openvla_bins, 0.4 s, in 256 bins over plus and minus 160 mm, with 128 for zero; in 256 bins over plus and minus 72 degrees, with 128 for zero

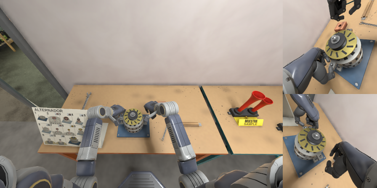R 52 133 728, 0 64 77, -52 -66 55, 7, tips 17 31 107, 18 63 108, 6 43 75, -10 40 66, -21 39 60. L -142 160 767, 0 64 77, -57 63 -53, 8, tips 18 -31 106, 18 -64 108, 6 -44 73, -10 -41 63, -22 -40 58. Base. Head 0 50. Camera 810, 0 -64 -77

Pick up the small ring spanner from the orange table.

128 117 115 128 128 128 18 128 128 128 128 128 128 128 128 128 128 128 128 128 128 128 128 117 116 127 128 128 20 128 128 128 128 128 128 128 128 128 128 128 129 128 128 129 128 128 128 128 128
